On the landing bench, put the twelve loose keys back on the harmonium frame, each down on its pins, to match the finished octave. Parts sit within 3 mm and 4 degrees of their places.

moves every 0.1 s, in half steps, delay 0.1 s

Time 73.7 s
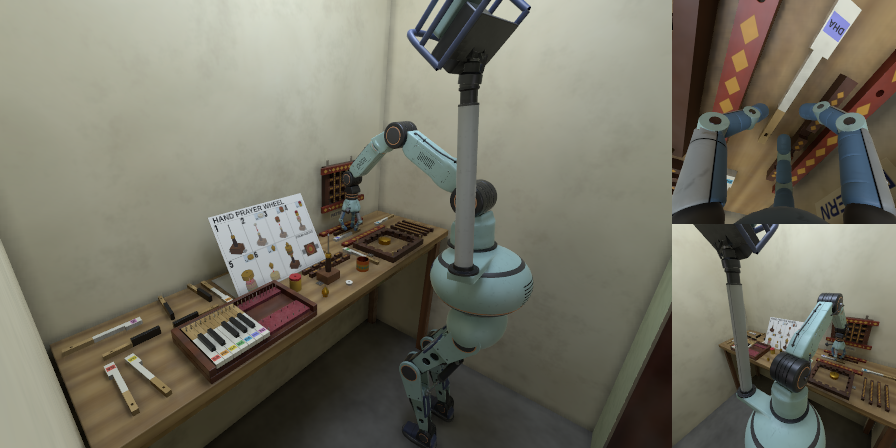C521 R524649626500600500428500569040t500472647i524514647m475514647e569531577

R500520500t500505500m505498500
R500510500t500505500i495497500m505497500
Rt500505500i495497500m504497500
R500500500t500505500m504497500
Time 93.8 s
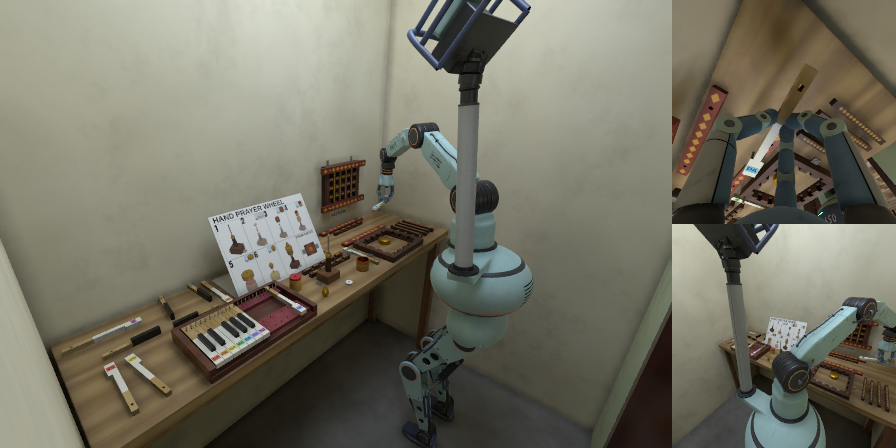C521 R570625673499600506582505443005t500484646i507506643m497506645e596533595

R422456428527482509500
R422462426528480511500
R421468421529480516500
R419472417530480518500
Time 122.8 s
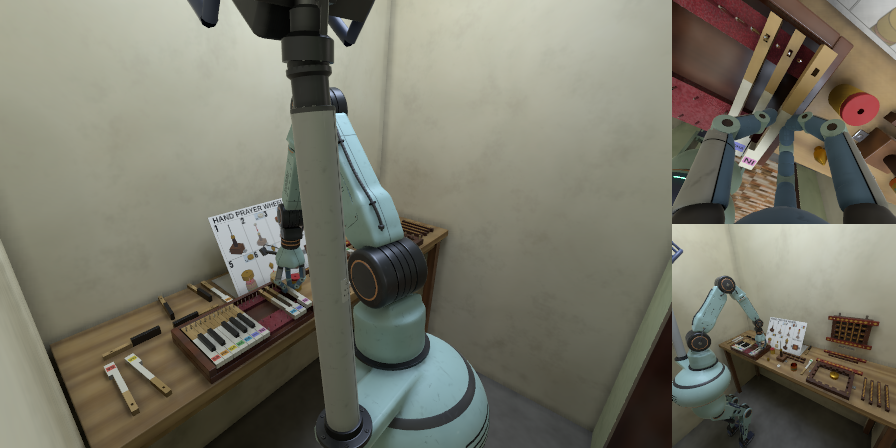C521 R467641476492600500566505575007t500483646i505507643m495507643e496504438

R500512500
R500512500
R500508500
R500504500
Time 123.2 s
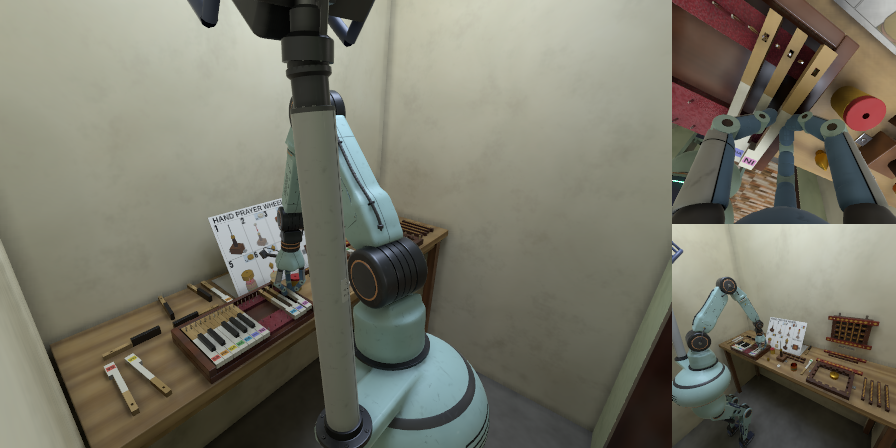C521 R467644476493600500566505575007t500483646i505507643m495507643e495506440

hold
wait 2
Rt500513494i488491492m512491492
R500498500t500501500i499500500m501500500
Rt500498500i502501500m498501500
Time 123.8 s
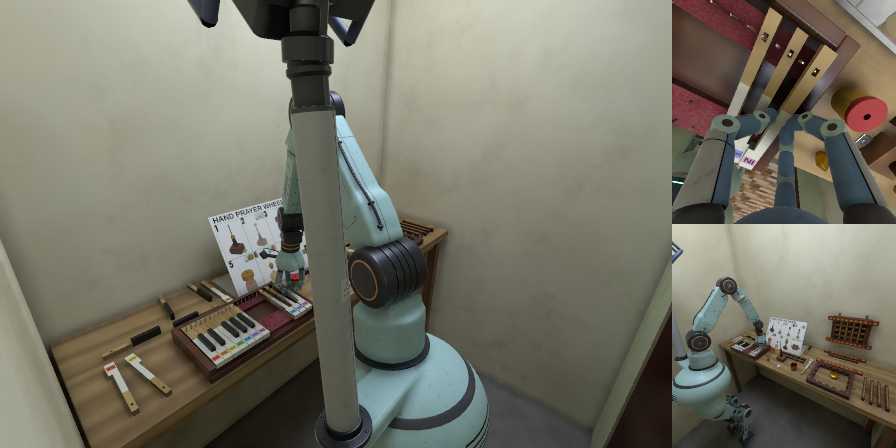C521 R467644476492600500566505575007t500483646i506507643m495507643e495506440

Rt500496500i503502500m497502500
R500498500t500490500i512505501m488505501
Rt500483499i518508502m482508502
R500494500t500489500i517507503m483507503
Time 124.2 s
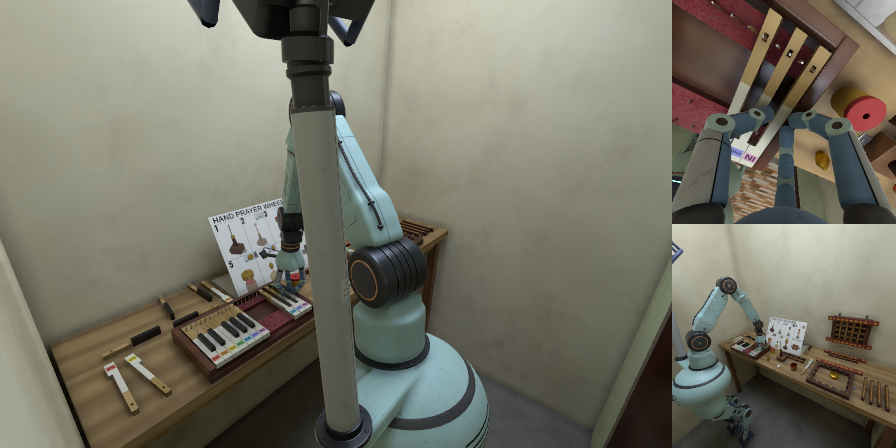C521 R467643476492600500566505575021t500476646i512510644m488510644e495506440

R500490500t500491501i512505502m488505502
R500486500t500499501
R500484500m497501501
R500486500t500501500i502500500
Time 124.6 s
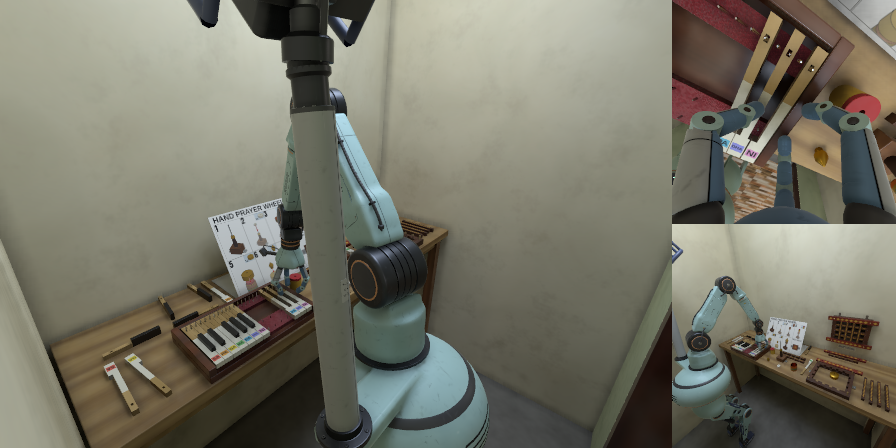C521 R467641476492600500566505575048t500466647i527516646m473516646e496505439

R500488500m499500500
hold
Rm499500500
hold
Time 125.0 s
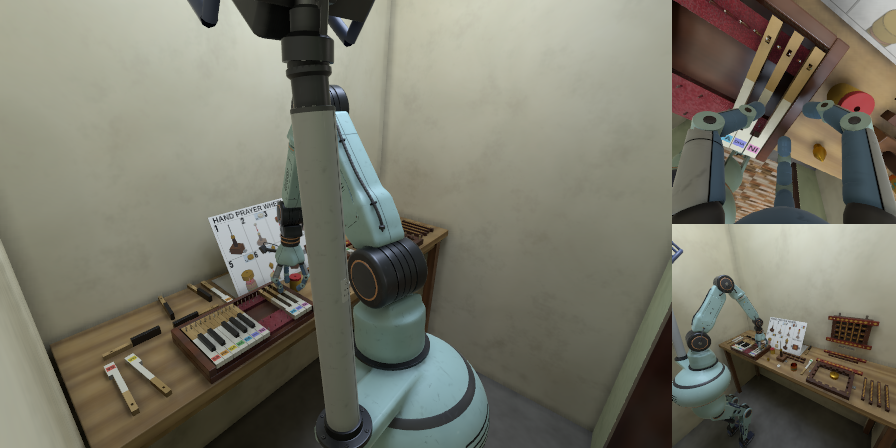C521 R467639476492600500566505575049t500467646i528516646m472517647e497503437

hold
R497490497499498502500
R490480491499492502500
R475478479500476500500
R455482466500460500500
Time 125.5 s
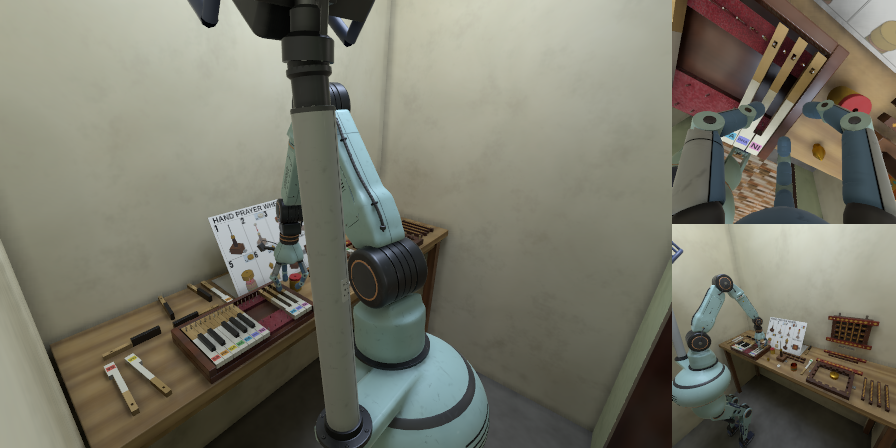C521 R466636475492600500562505578050t500467646i528516646m472517647e497502436

R438488453500444500500
R430492442500434500500
R428496436500428500500
R429498434499428502500
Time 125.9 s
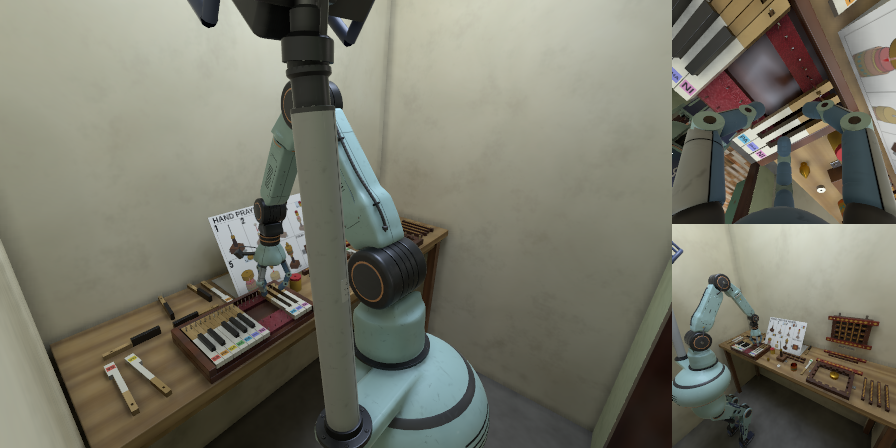C521 R452634463493600497523504597050t500467646i528516646m472517647e493501430

R429500434499428502500
R429502432499428502500
R430502430499428502500
R432504428501428502500
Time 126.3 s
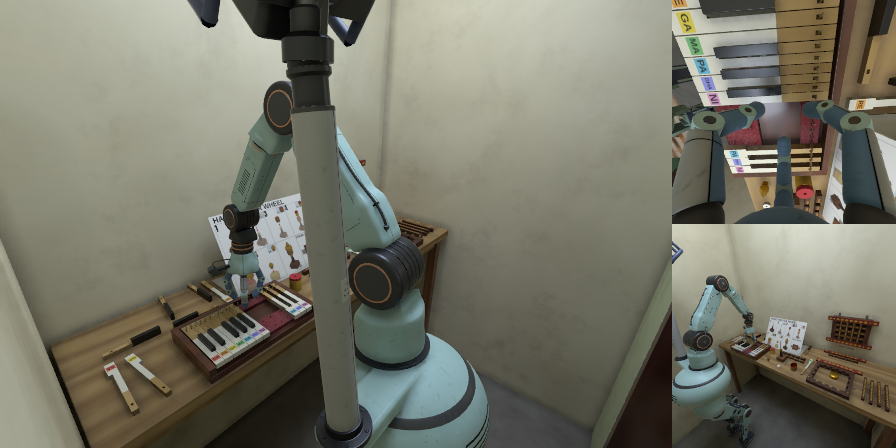C521 R436634448495600495468503595050t500467646i528516646m472517647e485502424

R434504429501428502500
R435504425499428502500
R435504425499430502500
R435506425501430502500
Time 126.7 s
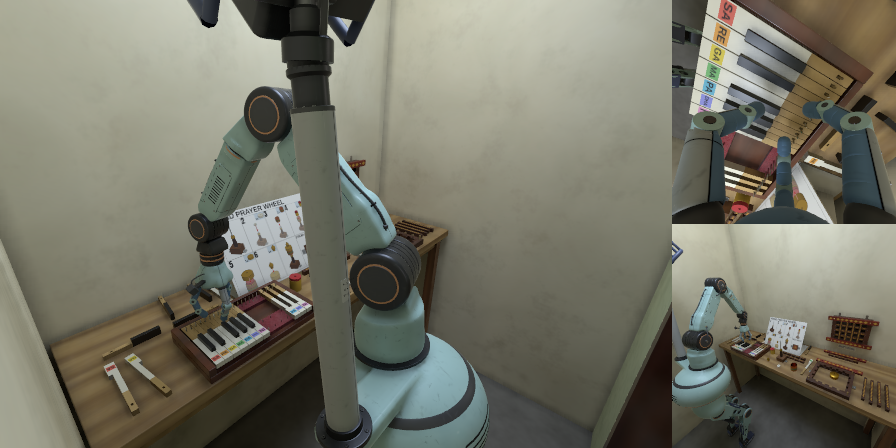C521 R422634432497600494423502564050t500467646i528516646m472517647e477505418

R437508424501430502500
R438508422501430502500
R440508422501430502500
R442508421501430502500
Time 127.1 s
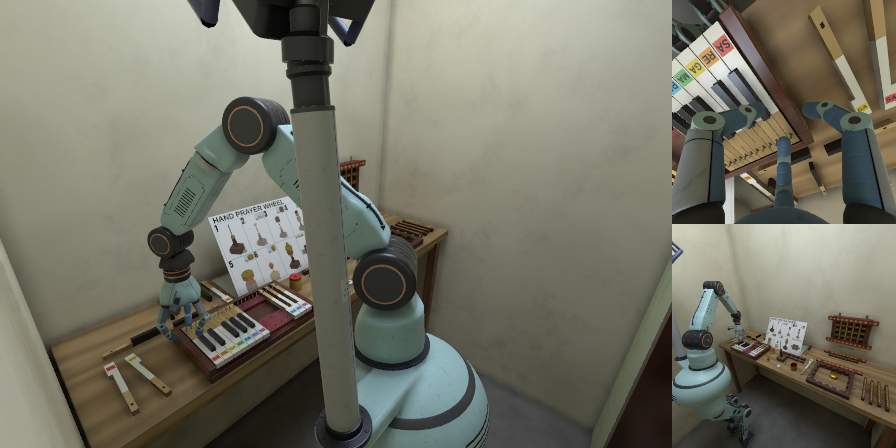C521 R408636414499600495401500515050t500467646i528516646m472517647e468510410

R443510419502430501500
R445512419502432501500
R445514417501432502500
R449516420503434503500
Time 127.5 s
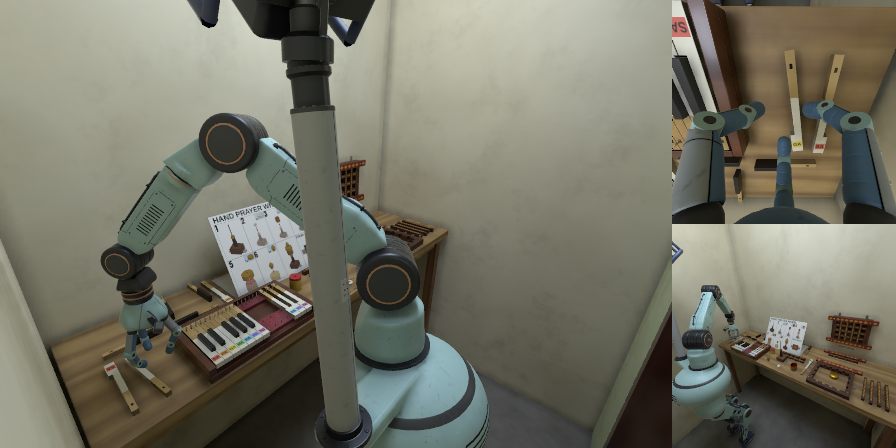C521 R396638396501600498407500463050t500467646i528516646m472517647e460517401

R456520431503442503500
R467524444502454501500
R480524466500472500500
R491522485499488502500
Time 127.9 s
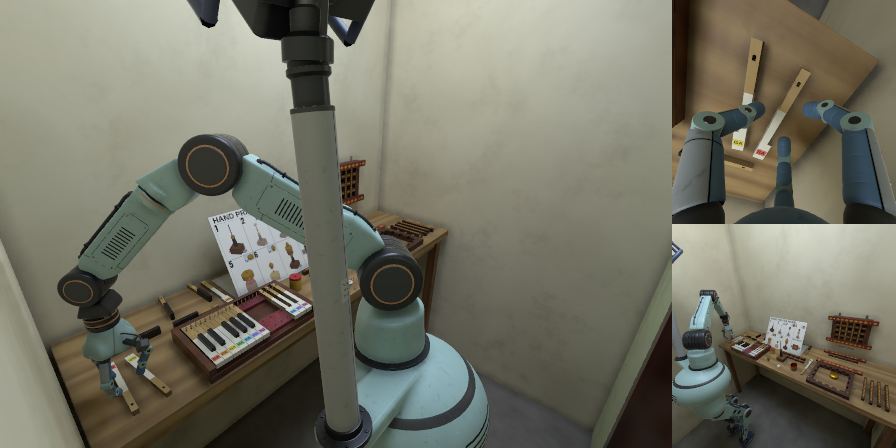C521 R387643382501600500429501429050t500467646i528516646m472517647e454524392

R499512498499496502500
R500504500
hold
R500500500
hold
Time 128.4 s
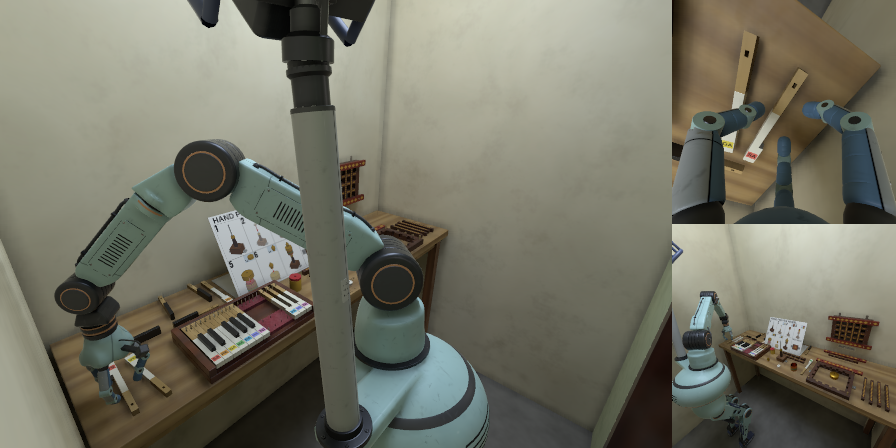C521 R387645381500600500432500427050t500467646i528516646m472517647e452527390

hold
R500512500500502500500t500505500i496498500m504497500
R502526501
R502532501500502500500m505497500
R502532501t500505500i496498500m505497500
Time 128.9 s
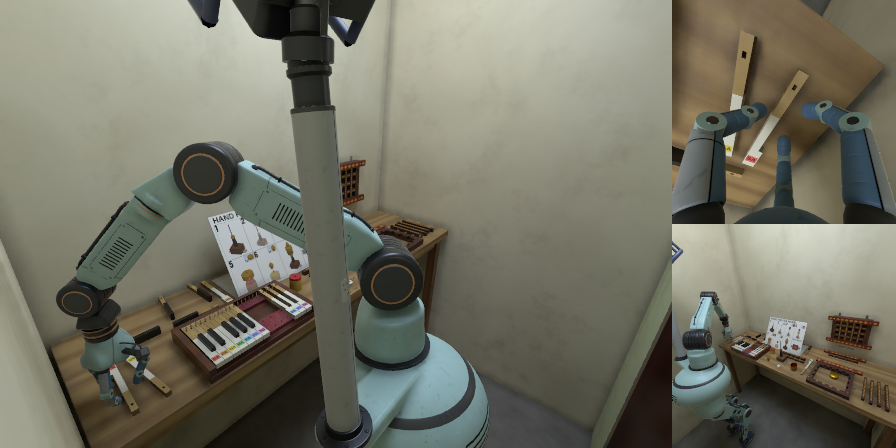C521 R387648381500600500431500428044t500471646i526515646m474515647e451528390

R500524500i497498500m505498500
R500514500t500505500i497498500m505497500
R500506500t500505500i497498500m505497500
Ri497498500m505497500
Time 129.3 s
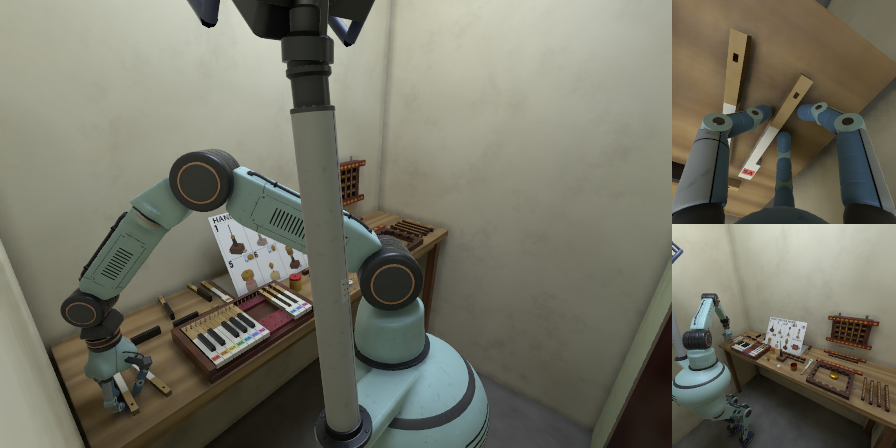C521 R387653381500600500430500428033t500476646i522513646m479512647e449531390

Rt500504500i496498500m505497500
Rt500504500i496498500m505497500
Rt500504500i496498500m505497499
Rt500502500i496498500m505497499
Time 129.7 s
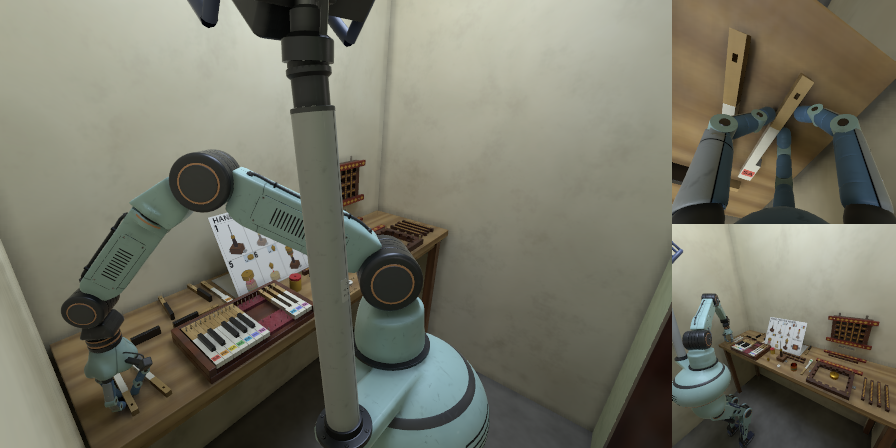C521 R387653381500600500430500428023t500481646i518511646m485509647e449531390

Rt500499500i496498500m501499499
Ri496498500
Ri496497500
Ri496497500m499500500
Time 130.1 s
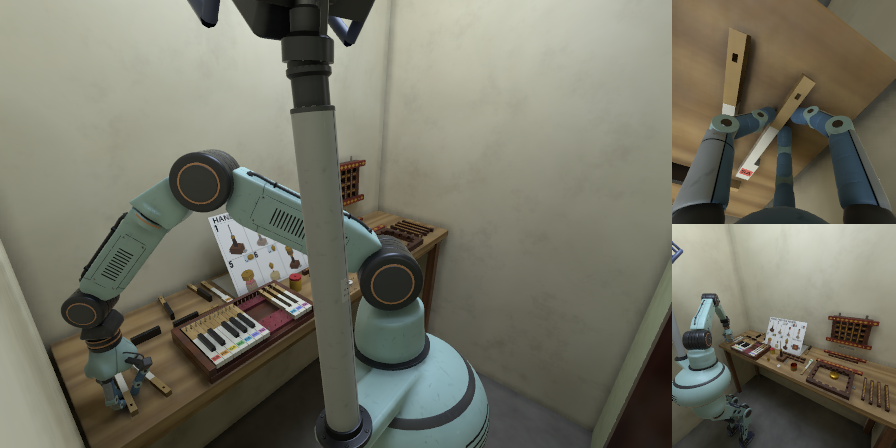C521 R387653381500600500430500428018t500480647i514509646m487508646e449531390

Ri496497500
Ri496497500
R500498500i495497500
R500496500t500502499i498498499m501499500
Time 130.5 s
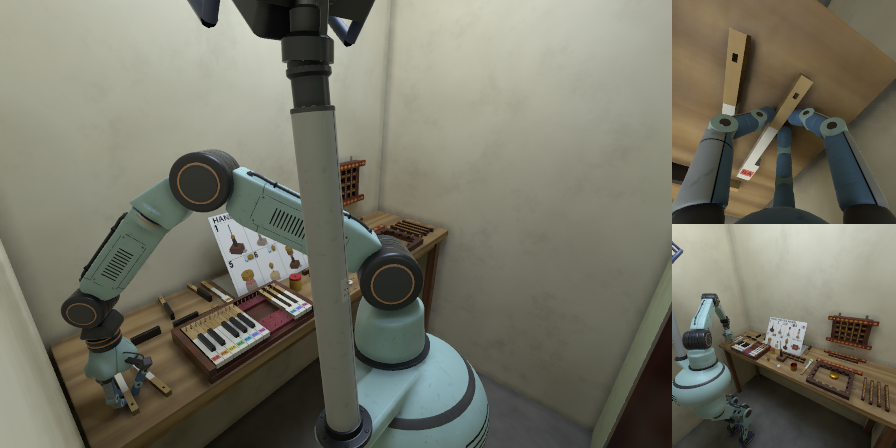C521 R387653381500600500430500428016t500480647i511507647m487508646e449531390

R500488500t500512495i488492491m513493493
R500480500t500522489i477485482m524486484
R500476500t500527484i473482475m528483477
R500480500t500526485i475482477
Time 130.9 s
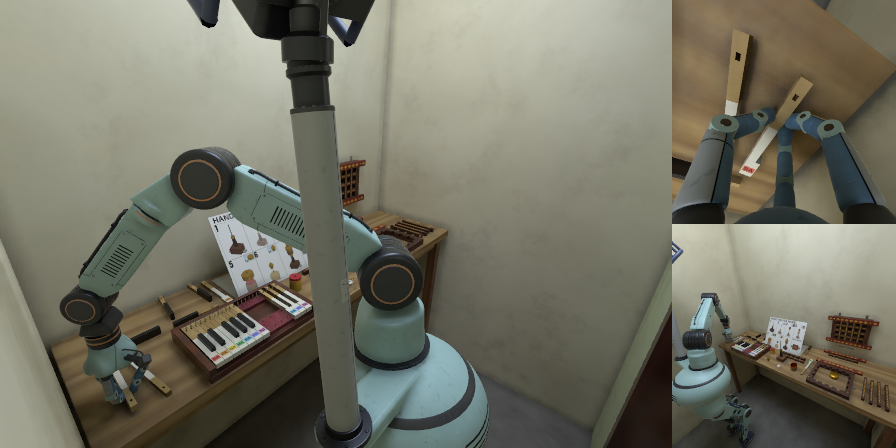C521 R387651381500600500430500428007t500482646i505506644m493506644e450530390

R500488500i475483477m523485480
hold
hold
hold
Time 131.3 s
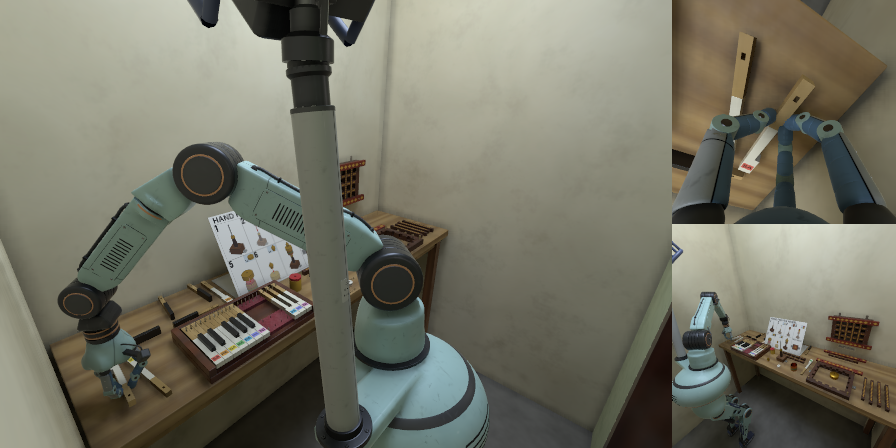C521 R387648381500600500430500428006t500482646i504506644m494506643e451528391

R499488502
R501474504500504500500
R507460514500516500500
R515450529500532500500
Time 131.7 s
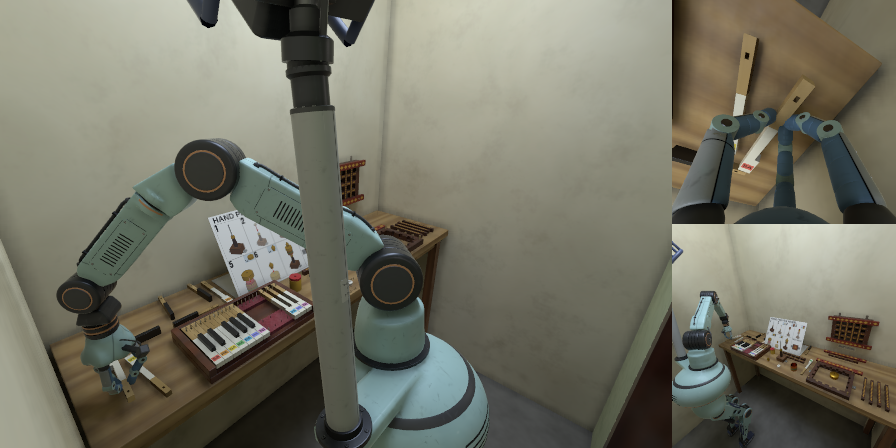C521 R387644382500600500429500430006t500482646i504506644m494506643e452526391

R525452548500550500500
R532460560501564498500
R535470563499570498500
R537476565498572499500
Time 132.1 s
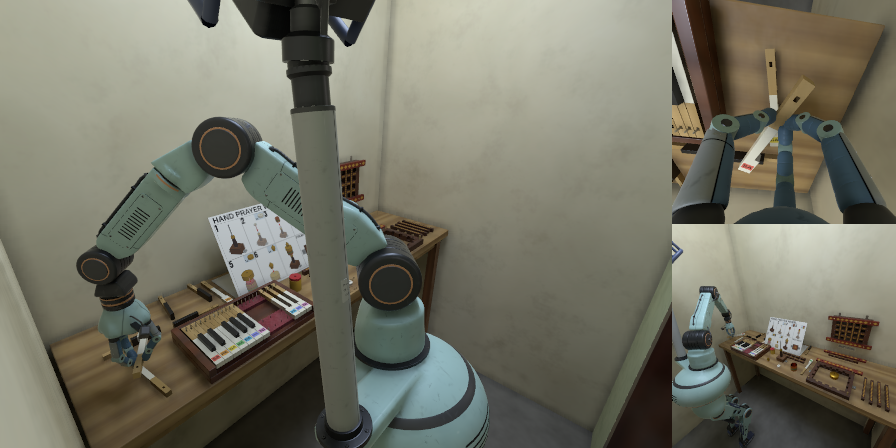C521 R393635393500600499407500464006t500482646i504506644m494506643e459518396

R539480564500572500500
R540484562501572498500
R541486565501574498500
R541488565501574498500
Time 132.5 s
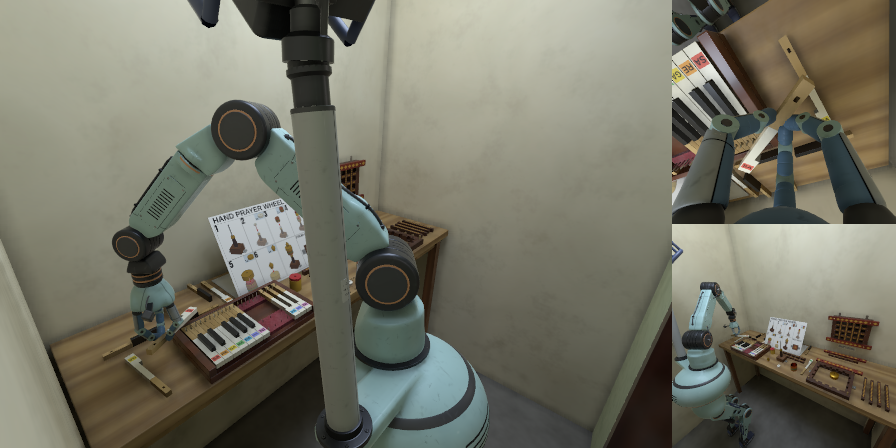C521 R401631407500600498402500518006t500482646i504506644m494506643e465511403

R541488563499574498500
R542488561499574498500
R544492559501576498500
R543494557501574498500
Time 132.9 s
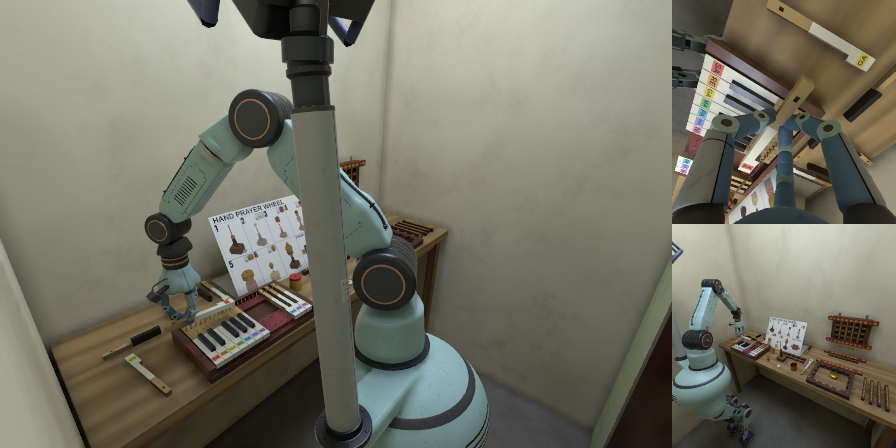C521 R410628421500600496427502568006t500482646i504506644m494506643e472507410

R544494559501574498500
R545496557501574498500
R543498555501574498500
R545498555501572496500
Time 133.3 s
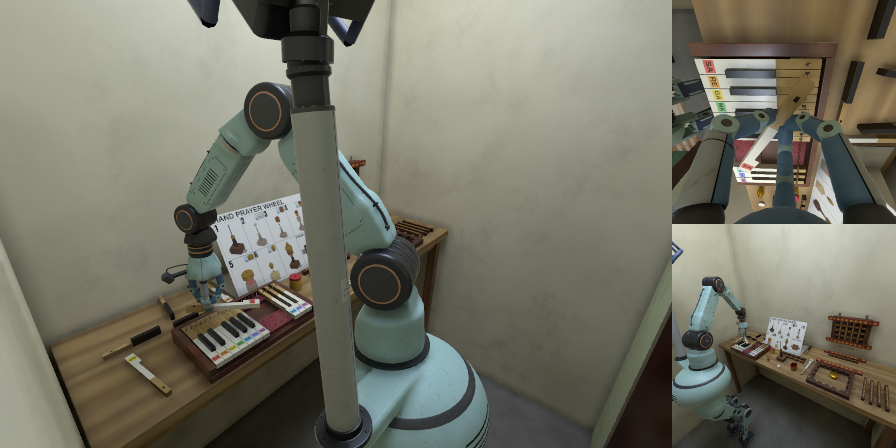C521 R420627434499600496476504597006t500482646i504506644m494506643e478504415

R545502555501572496500
R545506555501576498500
R544512553501572498500
R545520549501568498500
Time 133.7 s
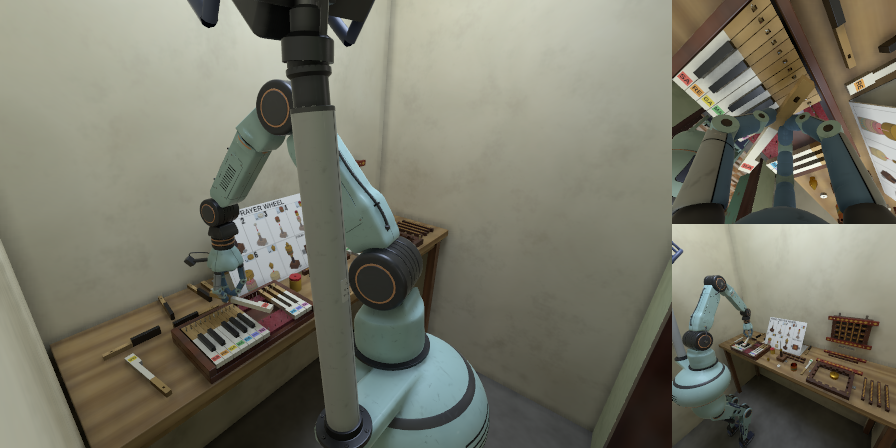C521 R430628446498600496532504595006t500482646i504506644m494506643e483502420

R535534538501556498500
R524542527501540498500
R515540514502522499500
R507528506
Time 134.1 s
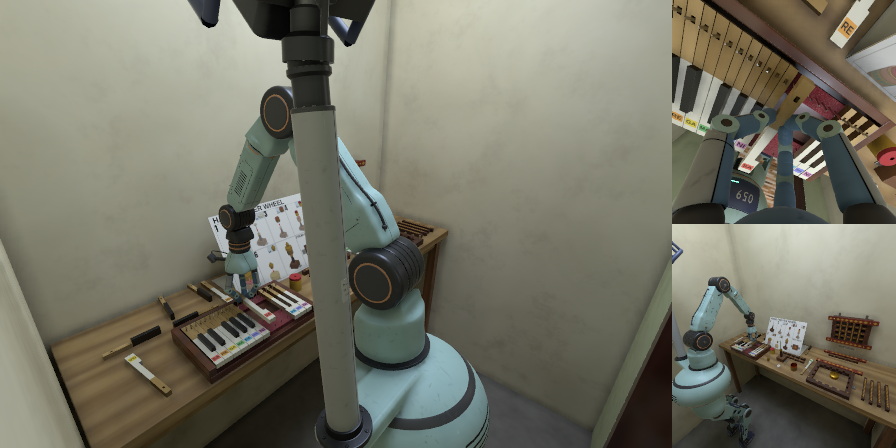C521 R437636454498600496565504576006t500482646i504506644m494506643e483505426

R502514501
R498504499500500500500
hold
R500500500
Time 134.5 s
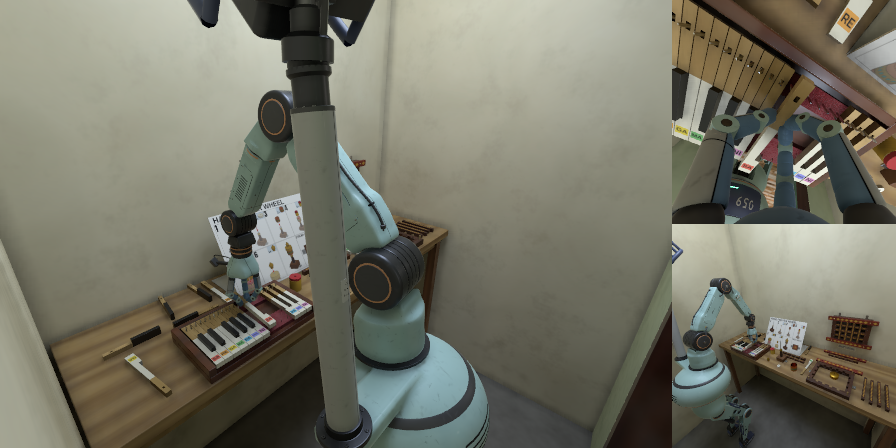C521 R437639454498600497565504576006t500482646i504506644m494506643e482506427

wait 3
R499500496
R500502494
R500504494500498500500
hold
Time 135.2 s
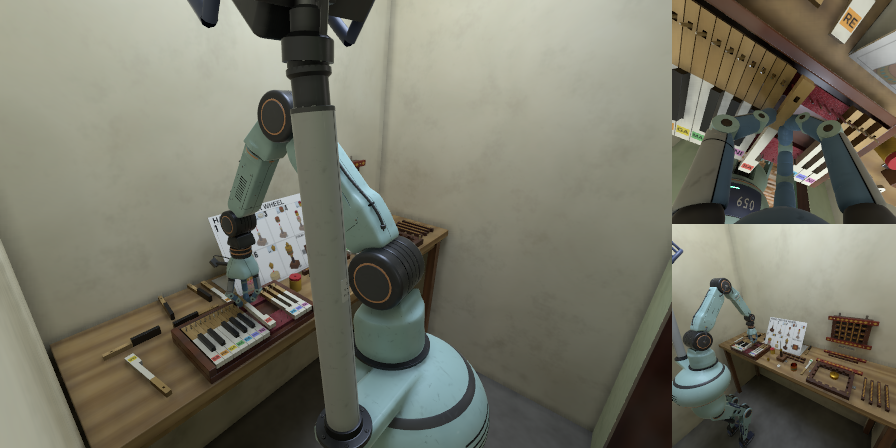C521 R437639454498600497565504576006t500482646i504506644m494506643e481506427

hold
hold
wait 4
R502502501498502499500
R502504501
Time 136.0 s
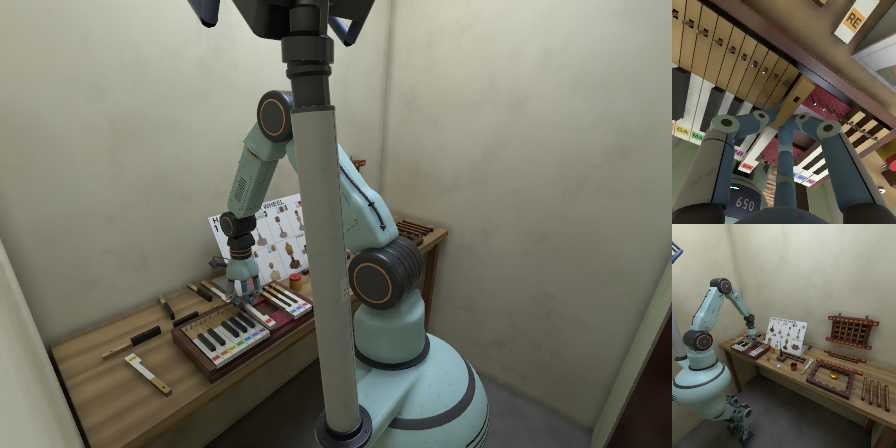C521 R437639453498600497565504576006t500482646i504506644m494506643e481506427

R500506500
R500508500
R500510500
R500512500
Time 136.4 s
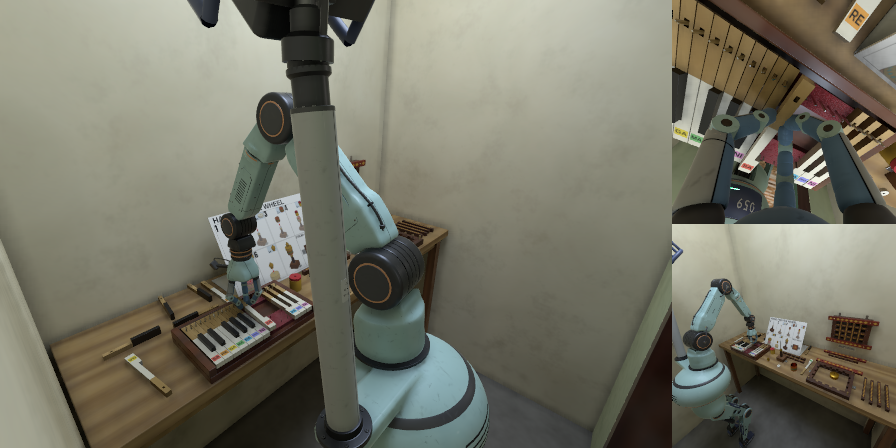C521 R438641453498600496565504575006t500482646i504506644m494506643e481507428

R500512500
R500508500
R500504500
hold
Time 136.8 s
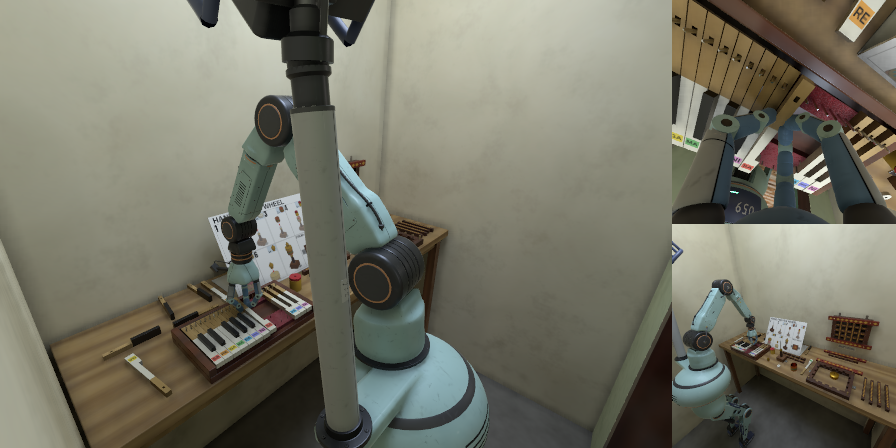C521 R438643453498600496565504575006t500482646i504506644m494506643e479509429

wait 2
Rt500513494i486490490m513491491
R500498500t500499500i499500500m501500500
Rt500498500i502501500m498501500
Rt500496500i503502500m497502500
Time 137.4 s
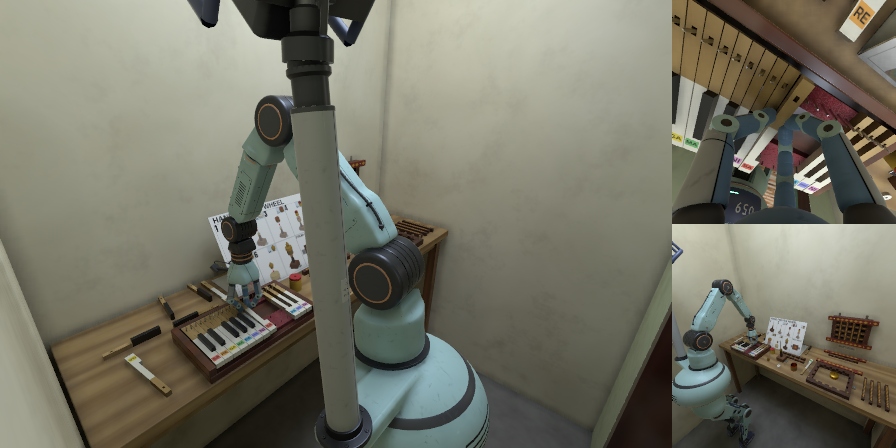C521 R438643453498600496565504575007t500481646i504506645m493506644e479509429

Rt500491500i514507501m489506501
R500496500t500482499i520509501m483509502
R500492500t500488500i519508501m483508502
R500490500t500496500i512505501
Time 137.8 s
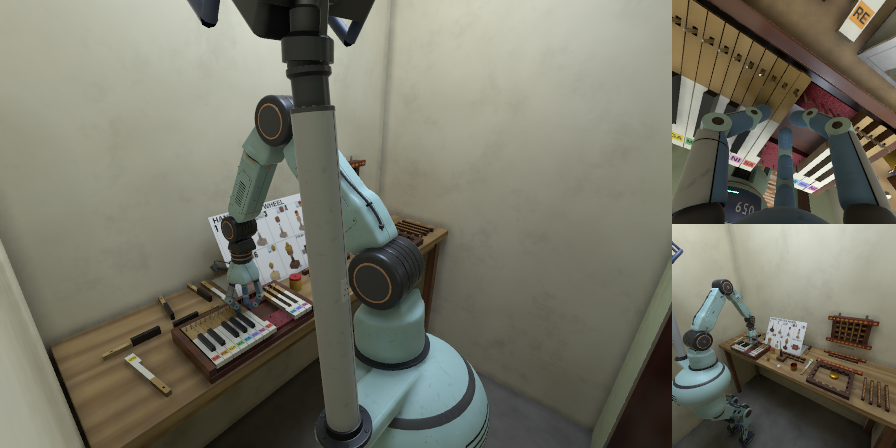C521 R438643453498600496565504575022t500474646i512510645m487510644e480508428

R500488500i506502501m494502501
R500484500
R500486500
R500488500
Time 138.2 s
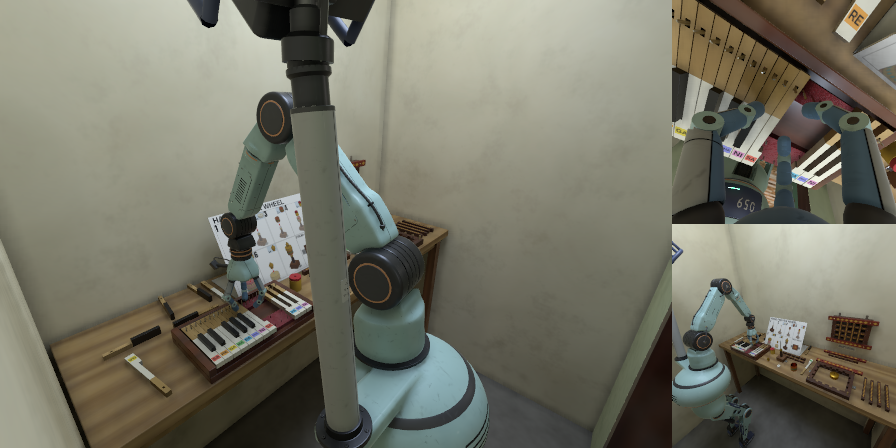C521 R438640453498600496565504576048t500467646i527516647m473516646e481507427

hold
hold
hold
R499486502i501500500
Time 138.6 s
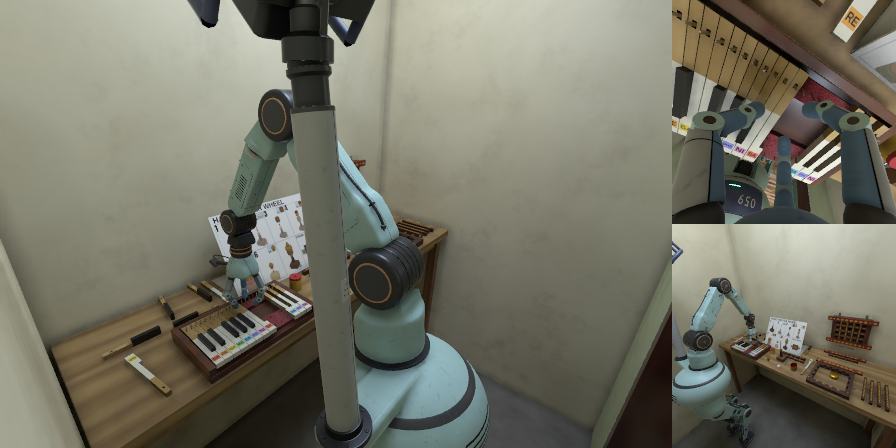C521 R438638453498600496565504576049t500467646i528516647m472516647e482506427

R499468504
R500442516501500502500
R503426536507500506500
R506432572516500517500
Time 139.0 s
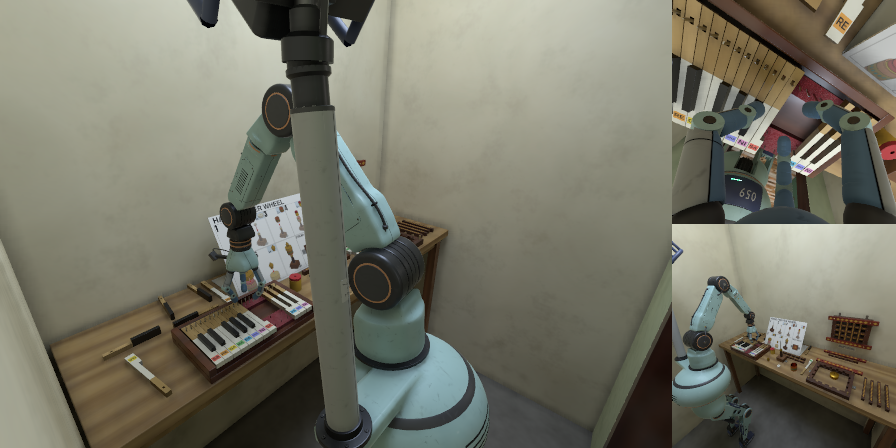C521 R437631455497600497565504576049t500467646i528516647m472516647e485503425

R510450604528502526500
R515464618537504531500
R518474619542504530500
R524482614544504528500
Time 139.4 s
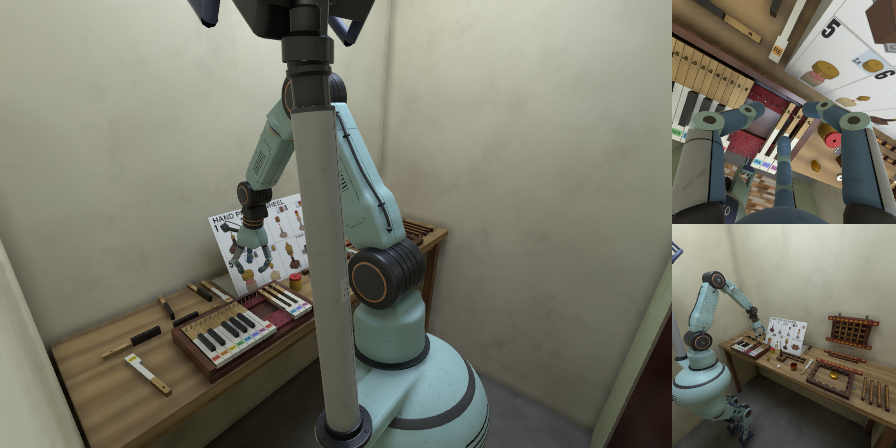C521 R439619475480597516566501575049t500467646i528516647m472516647e496497424

R529486609547504525500
R536488607546506520500
R542490600543506516500
R554492601543506509500
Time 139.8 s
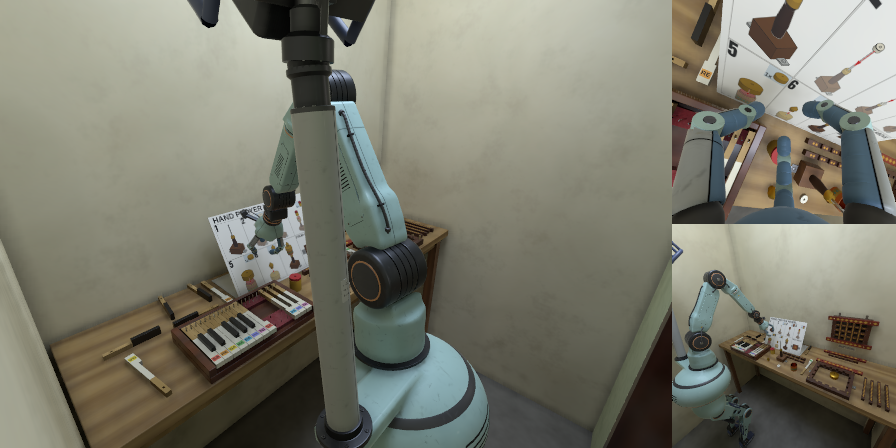C521 R444614500465581546570489571049t500467646i528516647m472516647e500497428

R561494599540508504500
R566498594533510500500
R575500594526510494500
R580504587516510488500
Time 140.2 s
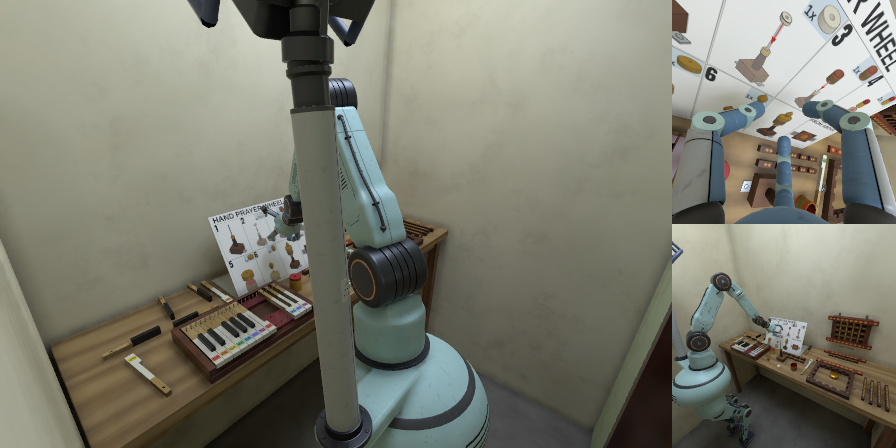C521 R457612523466563569574473561049t500467646i528516647m472516647e501501436

R588508583507510483500
R590512573495510480500
R596516569485508479500
R593516555475508479500
